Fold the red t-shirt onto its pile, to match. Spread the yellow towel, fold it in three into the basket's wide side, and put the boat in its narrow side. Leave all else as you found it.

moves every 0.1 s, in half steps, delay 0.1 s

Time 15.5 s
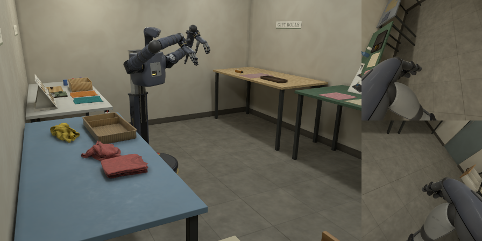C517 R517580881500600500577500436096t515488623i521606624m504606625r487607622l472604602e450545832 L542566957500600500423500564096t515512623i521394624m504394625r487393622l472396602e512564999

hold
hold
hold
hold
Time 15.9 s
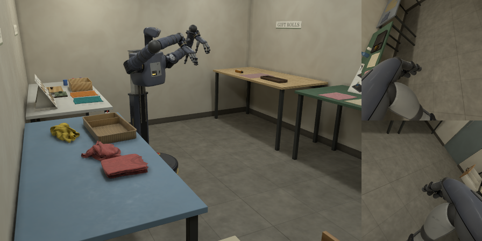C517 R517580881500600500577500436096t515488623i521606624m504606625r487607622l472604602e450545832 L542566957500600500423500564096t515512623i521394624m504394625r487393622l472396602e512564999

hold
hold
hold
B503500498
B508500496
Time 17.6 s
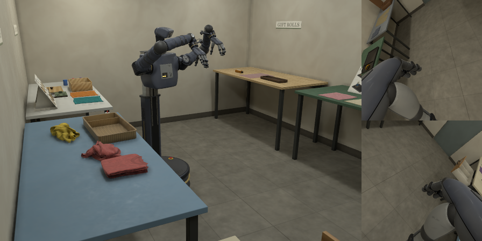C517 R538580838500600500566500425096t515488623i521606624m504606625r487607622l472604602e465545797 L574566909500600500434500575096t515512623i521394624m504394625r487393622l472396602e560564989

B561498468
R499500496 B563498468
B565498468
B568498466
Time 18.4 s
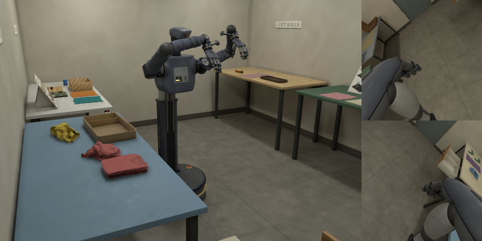C517 R555580774500600500549500413096t515488623i521606624m504606625r487607622l472604602e475545749 L606566836500600500451500587096t515512623i521394624m504394625r487393622l472396602e609564916

B574497464
B574497463
B574497463
B574497463
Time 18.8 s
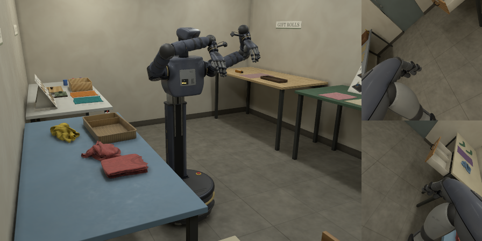C517 R559580737500600500539500408096t515488623i521606624m504606625r487607622l472604602e477545721 L617566792500600500462500592096t515512623i521394624m504394625r487393622l472396602e629564872

B573497464
B572497464
B571497464
B570498466
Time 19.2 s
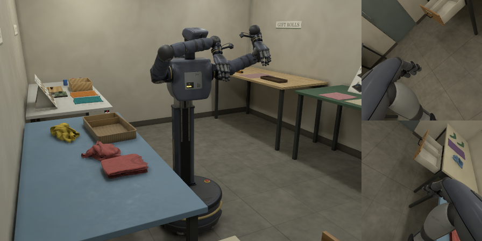C517 R558580700500600500527500404096t515488623i521606624m504606625r487607622l472604602e475545694 L622566748500600500473500596096t515512623i521394624m504394625r487393622l472396602e643564826

B568498467
B565498466
R499500501 B563498466
B561498469
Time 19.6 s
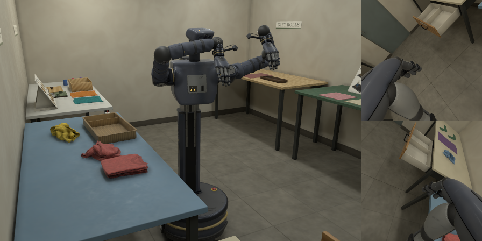C517 R554580667500600500517500401096t515488623i521606624m504606625r487607622l472604602e471545670 L623566708500600500483500599096t515512623i521394624m504394625r487393622l472396602e652564784

B558498471
B554498473
B551498475
B548498477
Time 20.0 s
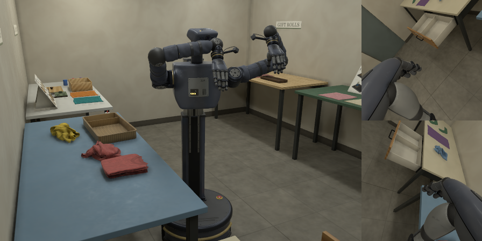C517 R547581639500600500508500400096t515488623i521606624m504606625r487607622l472604602e465545651 L619566673500600500492500600096t515512623i521394624m504394625r487393622l472396602e656564748

B544499479
B539499481
B535499483
R501498504 L500498506 B532499485
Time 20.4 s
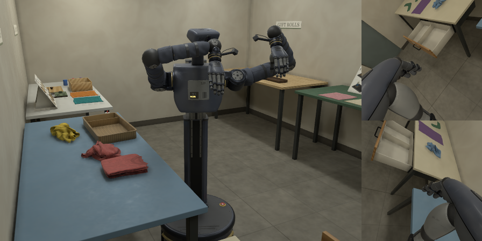C517 R541581618500600500501500400096t515488623i521606624m504606625r487607622l472604602e459545637 L615566648500600500499500600096t515512623i521394624m504394625r487393622l472396602e656564721

B527499488
B522499491
B518499493
B514500495
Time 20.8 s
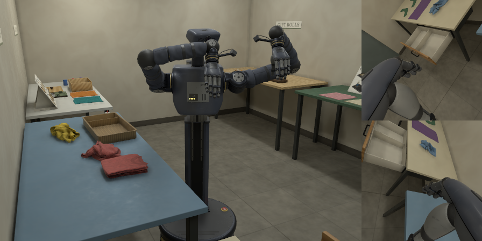C517 R536581606500600500497500400096t515488623i521606624m504606625r487607622l472604602e456545628 L612566633500600500503500600096t515512623i521394624m504394625r487393622l472396602e656564706

B509500497
hold
hold
hold
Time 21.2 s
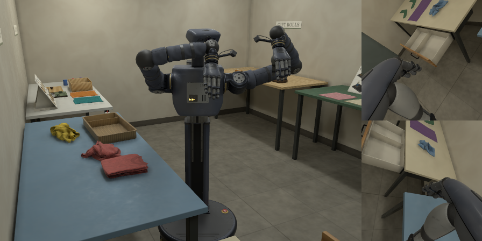C517 R536581603500600500497500400096t515488623i521606624m504606625r487607622l472604602e456545626 L611566629500600500503500600096t515512623i521394624m504394625r487393622l472396602e656564703

hold
hold
hold
hold
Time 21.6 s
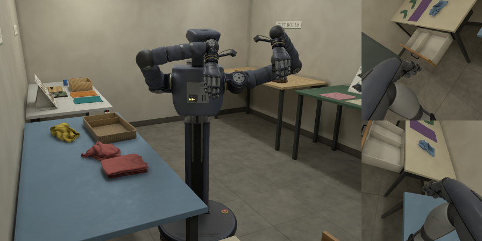C517 R535580603500600500496500400096t515488623i521606624m504606625r487607622l472604602e456545626 L611566630500600500504500600096t515512623i521394624m504394625r487393622l472396602e656564703

L501500501
hold
hold
hold
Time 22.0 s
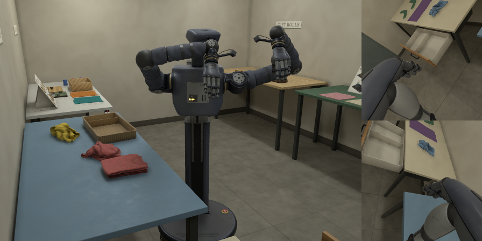C517 R535580604500600500496500400096t515488623i521606624m504606625r487607622l472604602e456545626 L611566630500600500504500600096t515512623i521394624m504394625r487393622l472396602e656564703

B500500497
B500500489
B500500479
R497500500 B500500470
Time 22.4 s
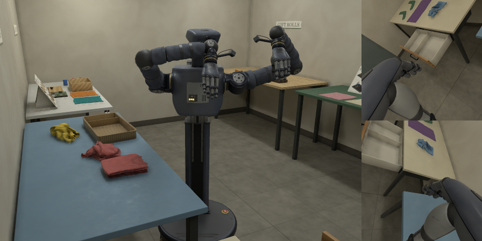C517 R532580603500600500493500400096t515488623i521606624m504606625r487607622l472604602e453545629 L609566627500600500507500600096t515512623i521394624m504394625r487393622l472396602e656564698

L496500498 B500500463
B500500455
R497500500 B500500447
B500500440
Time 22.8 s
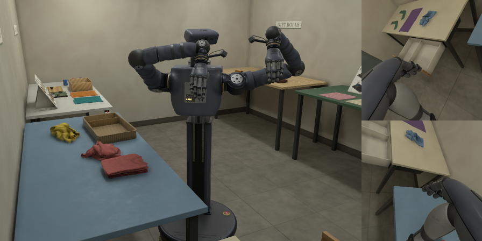C517 R517580603500600500480500402096t515488623i521606624m504606625r487607622l472604602e442545638 L596566616500600500520500598096t515512623i521394624m504394625r487393622l472396602e652564680

L497498500 B500500435
B500500430
L497500500 B499500426
B499500423
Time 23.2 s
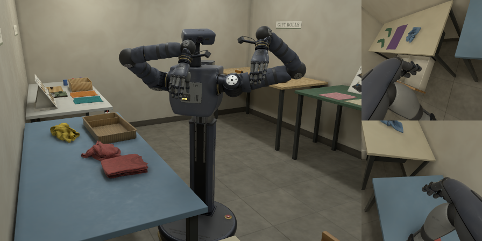C517 R494581606500600500460500408096t515488623i521606624m504606625r487607622l472604602e428545657 L573566602500600500540500591096t515512623i521394624m504394625r487393622l472396602e643564654

B500500421
B500500419
R497500500 B500500419
B500500420
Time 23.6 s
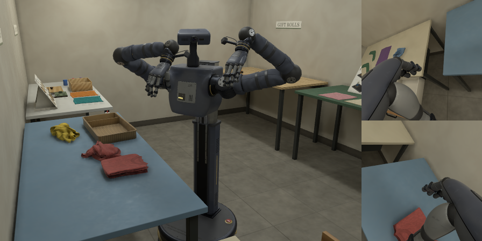C517 R468581616500600500439500421096t515488623i521606624m504606625r487607622l472604602e417545681 L545566592500600500562500579096t515512623i521394624m504394625r487393622l472396602e624564626

B500500422
B499500425
B499500428
B500500433
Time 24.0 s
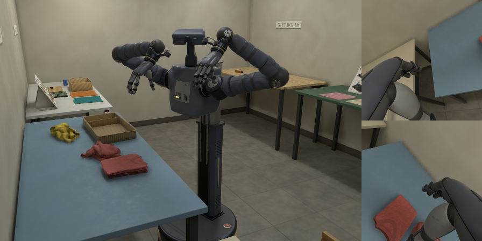C517 R447580631500600500422500437096t515488623i521606624m504606625r487607622l472604602e413545706 L516566590500600500578500563096t515512623i521394624m504394625r487393622l472396602e601564604

B500500439
R500500500 B500500446
B500500453
R503498500 L503498500 B500500461
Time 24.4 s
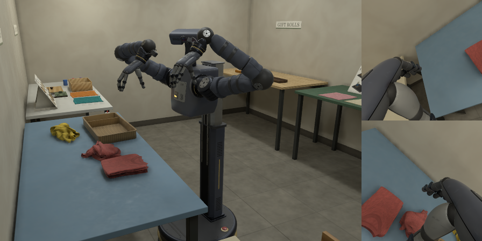C517 R434581645500600500413500452096t515488623i521606624m504606625r487607622l472604602e413545725 L495566593500600500588500548096t515512623i521394624m504394625r487393622l472396602e582564592

B499500469
L503500500 B499500478
R503500497 B500500487
L504500499
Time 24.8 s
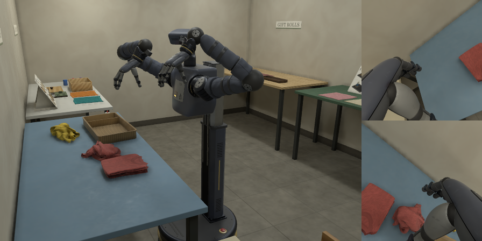C517 R430580651500600500409500458096t515488623i521606624m504606625r487607622l472604602e414545732 L487566595500600500591500542096t515512623i521394624m504394625r487393622l472396602e573564588

hold
hold
hold
hold
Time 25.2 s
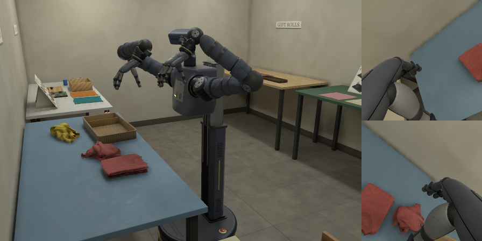C517 R430580651500600500409500458096t515488623i521606624m504606625r487607622l472604602e414545732 L488566595500600500591500542096t515512623i521394624m504394625r487393622l472396602e573565588

L499500501
hold
hold
hold
hold
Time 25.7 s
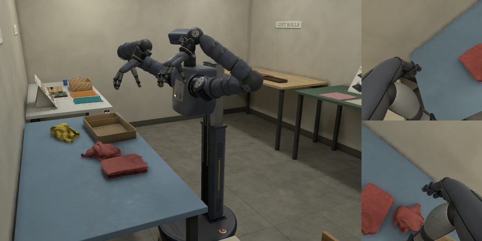C517 R430580651500600500409500458096t515488623i521606624m504606625r487607622l472604602e414545732 L487566595500600500591500542096t515512623i521394624m504394625r487393622l472396602e573565588

R481526515t500501500r500498500l500499501e493496525
R462550529t500508502i500496501m500498500r500496500l500497502e482504546
R453558537t500503501i500497501m500497500r500497500l500498501e474522548
R452560536t500511502i500496501r500496500l500497502
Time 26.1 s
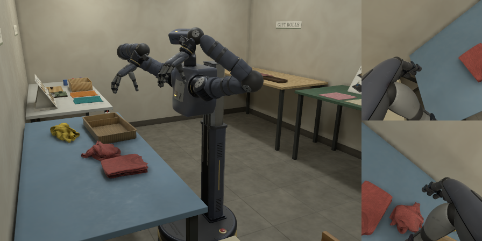C517 R423589656500600500409500458096t515493624i521603625m504605625r488603622l472602604e411547739 L488566595500600500591500542096t515512623i521394624m504394625r487393622l472396602e573565588

R453560535t500520502i500492502m500494500r500497500
R456560532t500503500i500495500r500495500l500498501
R456560532m500495500r500497500
R454558533500502500500t500498499i500499499m500499500r500496500l500497502
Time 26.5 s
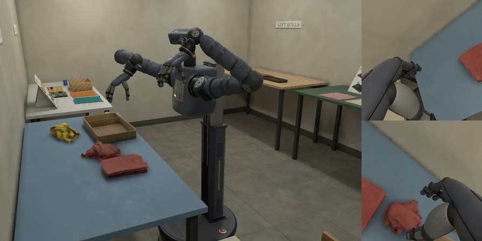C517 R413602663500600500409500458082t515501625i521596626m504599625r488599622l472599605e405555749 L487566595500600500591500542096t515512623i521394624m504394625r487393622l472396602e573565588

R454558533t500498499m500497500l500499500
R453560535t500506501i500496501m500497500r500496500l500496502
R454560533t501519500i500488501m500492500r500497500l500498501
R454558533t500502500i500496500m500495500r500495500l500498501
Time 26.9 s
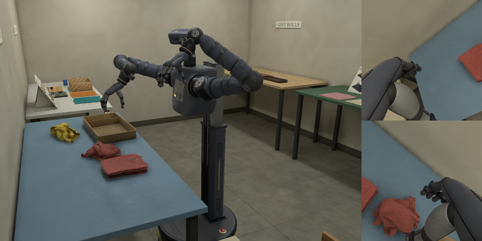C517 R403616670500600500409500459073t515505626i521592626m504595625r488595622l472594607e402564759 L487566595500600500591500542096t515512623i521394624m504394625r487393622l472396602e573565588

R454558533t500497499m500496500r500497500
R454558533t500500499i500499499m500496500r500496500l500497501
R454558533t501516499i500492500m500493500
R454560533t500502500i500497500m500496500r500496500l500496501
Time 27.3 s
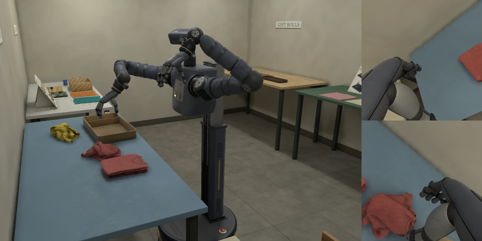C517 R393629677500600500409500459062t516511625i521587626m504589625r488590622l472591608e401572768 L487566595500600500591500542096t515512623i521394624m504394625r487393622l472396602e573565588

R454560533t500504500i500496500m500496500
R456558535t499493500i500500499r500495500l500497501
R456558535500502500500l500498500
R457554531
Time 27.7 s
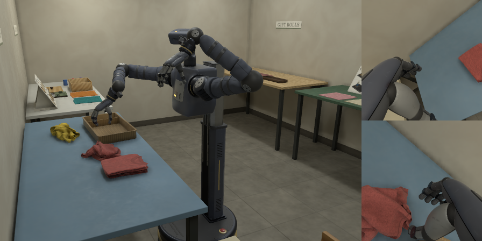C517 R383642685500600500409500459059t515511625i521584625m504585625r488586622l472588609e401579775 L487566595500600500591500542096t515512623i521394624m504394625r487393622l472396602e573565588

R474534519l500499500
R493512507
R500500500
hold
